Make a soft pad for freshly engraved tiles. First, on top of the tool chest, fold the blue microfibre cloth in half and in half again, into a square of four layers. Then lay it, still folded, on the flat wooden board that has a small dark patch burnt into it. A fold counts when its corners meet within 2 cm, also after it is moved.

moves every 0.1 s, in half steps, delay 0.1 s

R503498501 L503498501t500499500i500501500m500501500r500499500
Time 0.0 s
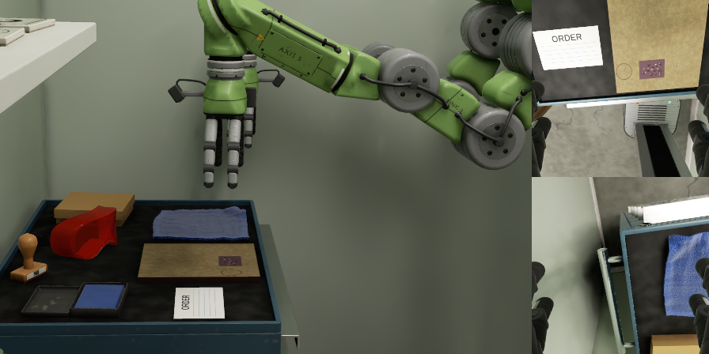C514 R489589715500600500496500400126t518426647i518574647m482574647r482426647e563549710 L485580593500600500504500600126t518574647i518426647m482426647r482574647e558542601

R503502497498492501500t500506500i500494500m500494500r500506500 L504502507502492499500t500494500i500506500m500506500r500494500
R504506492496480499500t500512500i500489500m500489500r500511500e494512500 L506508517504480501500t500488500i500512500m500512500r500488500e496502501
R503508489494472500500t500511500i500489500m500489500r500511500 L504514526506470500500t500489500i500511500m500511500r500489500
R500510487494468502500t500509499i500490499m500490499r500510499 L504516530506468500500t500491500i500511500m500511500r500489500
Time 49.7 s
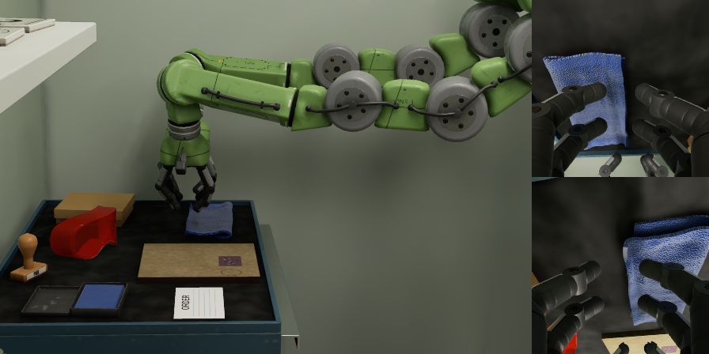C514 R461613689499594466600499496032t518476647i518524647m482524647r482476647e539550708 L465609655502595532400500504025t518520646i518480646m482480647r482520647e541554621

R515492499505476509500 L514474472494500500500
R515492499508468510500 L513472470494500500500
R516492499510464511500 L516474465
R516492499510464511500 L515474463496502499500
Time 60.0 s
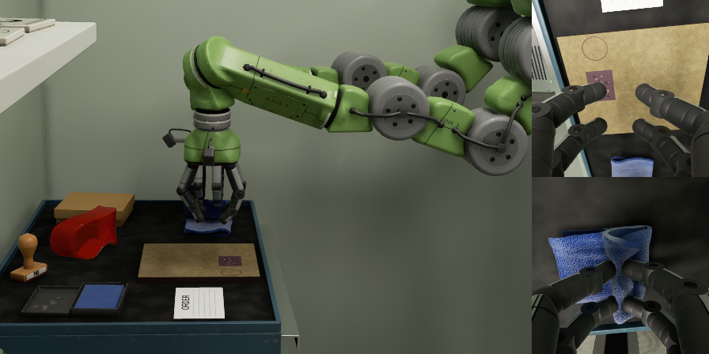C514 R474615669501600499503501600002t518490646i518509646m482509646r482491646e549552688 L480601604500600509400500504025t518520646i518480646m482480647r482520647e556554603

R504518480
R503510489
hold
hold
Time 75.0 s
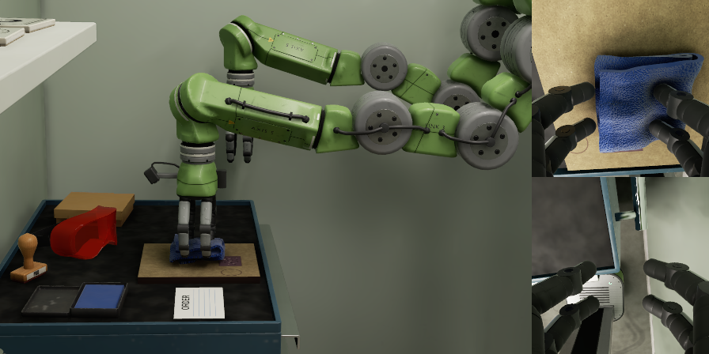C514 R488599715500600500504500600040t518472647i518528647m482528646r482472646e564549710 L473617609500600500503500600043t519532646i518473645m482473646r482531645e550561608

Lt500488498i500514496m500514496r500484496
L502494499t500496501i500502502m500504501r500494501
L502488499t500499502i500499503m500501502r500498502
L504486499t500499501i500498502m500500501r500499501
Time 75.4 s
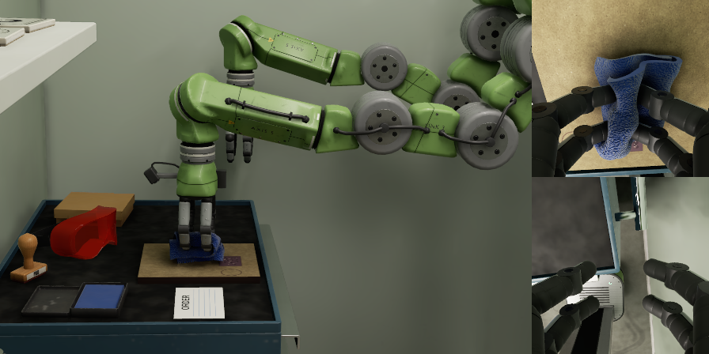C514 R488599715500600500504500600040t518472647i518528647m482528646r482472646e564549710 L473617609500600500503500600011t519517643i518490642m482488642r482514642e550561608

L504486499t500499501i500498502m500500501r500500501
L504484499t500500501i500498502m500499501r500501501
L503480501i500498501m500499501r500501501
L503474501i500499501
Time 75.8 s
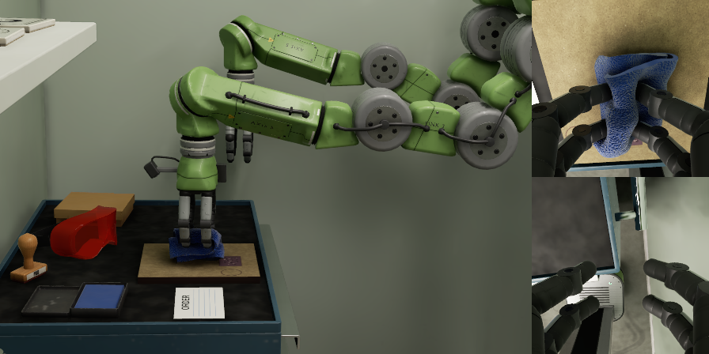C514 R488599715500600500504500600040t518472647i518528647m482528646r482472646e564549710 L473614609500600500503500600016t519518645i518486645m482485645r482516645e550560608

L502462493i500499501m500499501r500501501
L502444480t500500501e492474490
L503434463i500499500e486470484
L503432446
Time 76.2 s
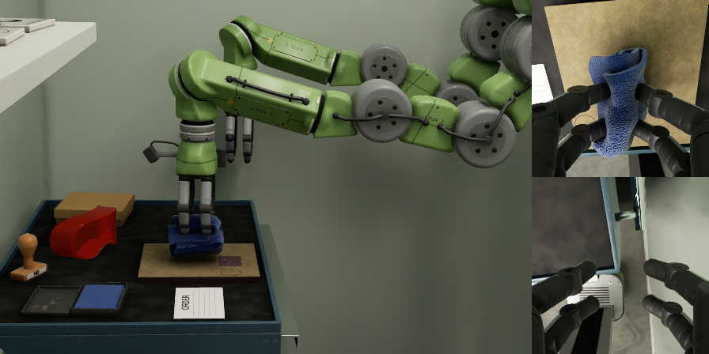C514 R488599715500600500504500600040t518472647i518528647m482528646r482472646e564549710 L473606607500600500503500600018t519518646i518484646m482484646r482517646e550556607

L505440427
L508454411i500501500e492472458
L510466408e492482456
L510476415
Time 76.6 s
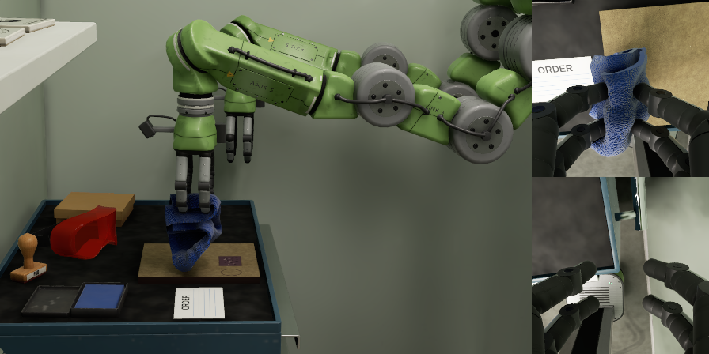C514 R488599715500600500504500600040t518472647i518528647m482528646r482472646e565549710 L473594592500600500503500600019t519519647i518484646m482483646r482518646e549548600

L509486438
L508496472
hold
Lt500502500i500495501m500496501r500503501
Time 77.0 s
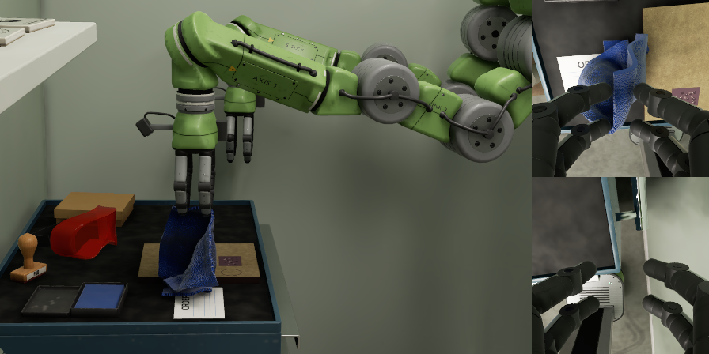C514 R488599715500600500504500600040t518472647i518528647m482528646r482472646e564549710 L475591579500600501503499600018t519519647i518485646m482484646r482517646e549546594

Lt500507500i500490501m500491501r500508501
L503498501t500512499i500485500m500486500r500513500
Lt500512500i500486500m500487500r500513500
Li500491500
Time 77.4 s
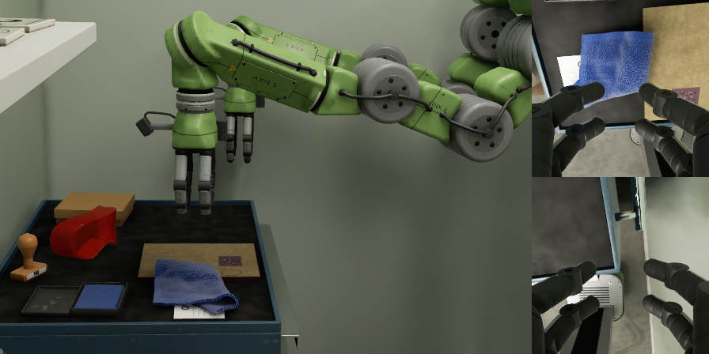C514 R488599715500600500504500600040t518472647i518528647m482528646r482472646e564549710 L474591579500600500503500600034t519525647i518476647m482476647r482524647e549546594

hold
hold
hold
hold
L493508492501500508500t500496500i500504500m500504500r500496500
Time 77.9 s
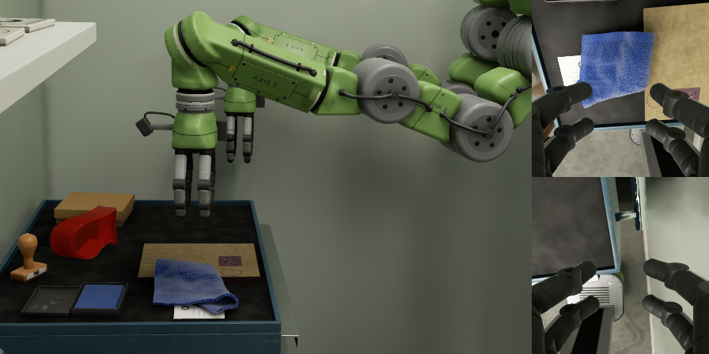C514 R488599715500600500504500600040t518472647i518528647m482528646r482472646e564549710 L474591579500600500503500600050t519533647i518467647m482467647r482533647e549546594

L481518481501500516500t500490500i500510500m500510500r500490500
L475528475502500518500t500488500i500512500m500512500r500488500
L472536473500500519500t500493498i500510498m500510498r500489498
L470540474500500519500t500498500i500502500m500501500r500498500
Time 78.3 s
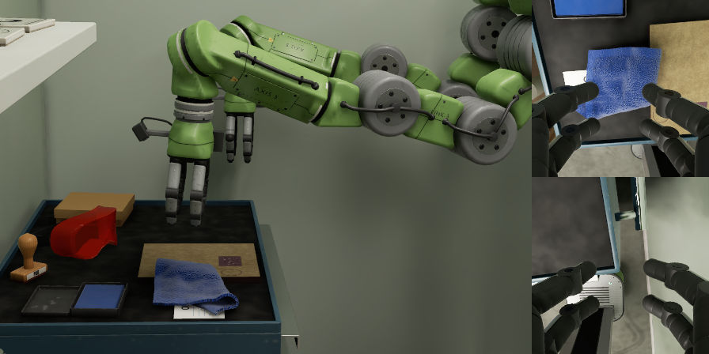C514 R488599715500600500504500600040t518472647i518528647m482528646r482472646e564549710 L470594575491600501503499600033t519524647i518475647m482475647r482525647e549552592

L470544474500502519500t500497499i500504499m500503499r500496499
L474546479501502521500t500488497i500515495m500515495r500485495
L478548484501500521500t500499500i500501500m500501500r500499500
L483544487501500521500t500497499i500505499m500504499r500495499
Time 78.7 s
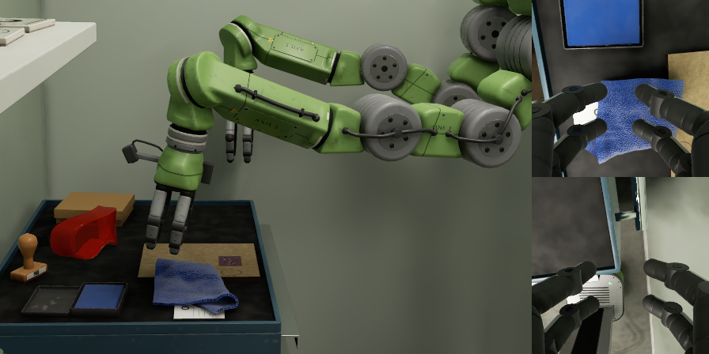C514 R488599715500600500504500600040t518472647i518528647m482528646r482472646e564549710 L463604570478598502504499600018t519517645i518484645m482483645r482516645e550561589

L489536491500500519500t500506502i500493503m500493503r500507503
L496520495500500513500
L500504500
hold
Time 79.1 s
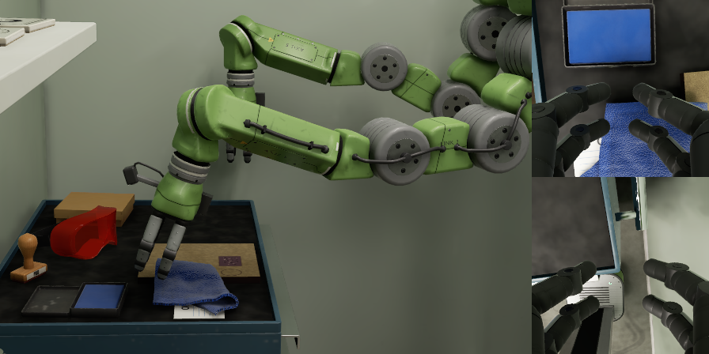C514 R488599715500600500504500600040t518472647i518528647m482528646r482472646e565549710 L459612568466594502504499600021t519519646i518482646m482482646r482517646e553570588

hold
Lr500501500
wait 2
L503498503
hold
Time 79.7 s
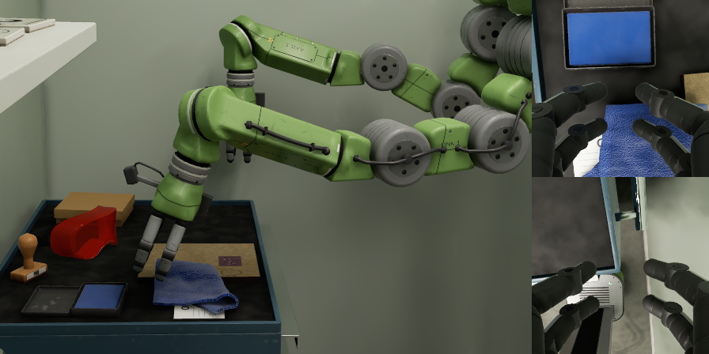C514 R488599715500600500504500600040t518472647i518528647m482528646r482472646e564549710 L459612568466594502504499600024t519520646i518481647m482480646r482520647e553570588

hold
hold
L505512503498502501500
L508526504498504501500
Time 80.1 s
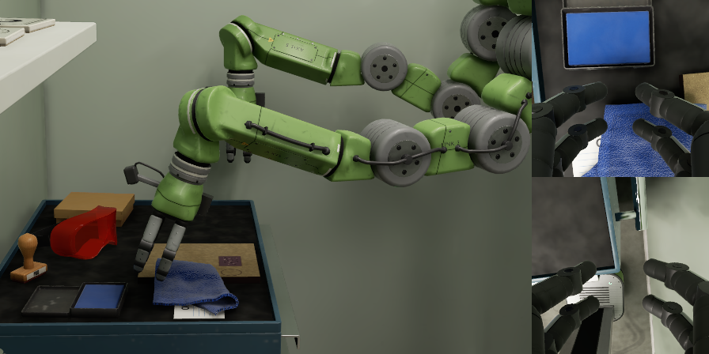C514 R488599715500600500504500600040t518472647i518528647m482528646r482472646e564549710 L459612568466594502504500600024t519520646i518481647m482480646r482520647e553570589

L508532504498504501500
L505528503498504501500
L505518503
hold
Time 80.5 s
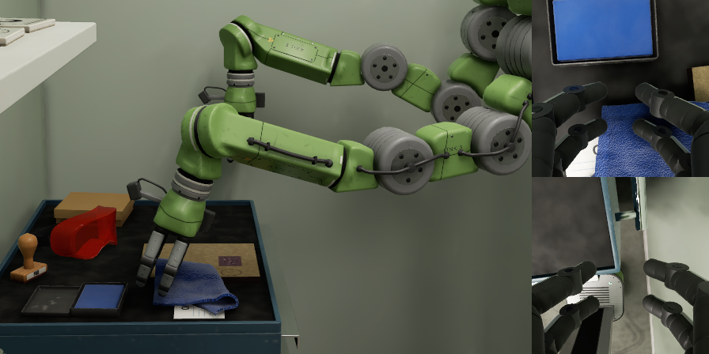C514 R488599715500600500504500600040t518472647i518528647m482528646r482472646e564549710 L460619568466594502507501600024t519520646i518481647m482480646r482520647e555573589

L503498501500500500500
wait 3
L503500501
L503506501
L503508501
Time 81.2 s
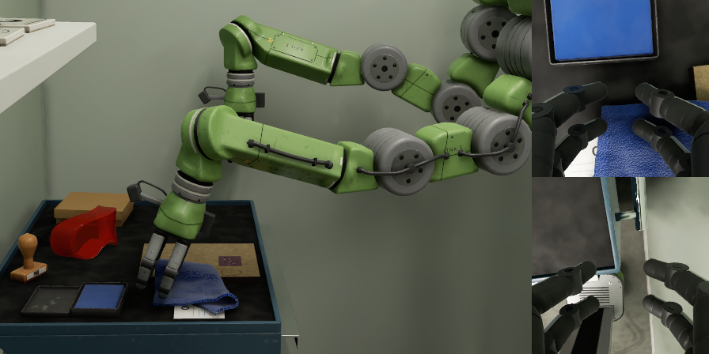C514 R488599715500600500504500600040t518472647i518528647m482528646r482472646e564549710 L460620568466594502507501600024t519520646i518481647m482480646r482520647e555574589

L503508501
L503508501
L503510501
L503510501
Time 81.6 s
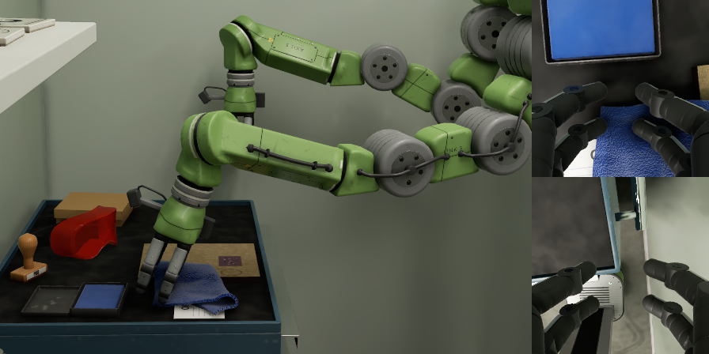C514 R488599715500600500504500600040t518472647i518528647m482528646r482472646e564549710 L460622569466594502507501600024t519520646i518481647m482480646r482520647e555574589

L504512501
L502498499
L502496499r500502501
hold
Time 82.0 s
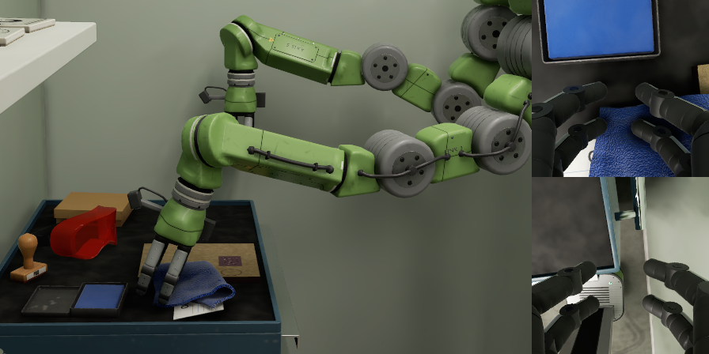C514 R488599715500600500504500600040t518472647i518528647m482528646r482472646e564549710 L460622569466594502507501600024t519520646i518481647m482480646r482519646e555574589

Lr500502501
hold
hold
hold
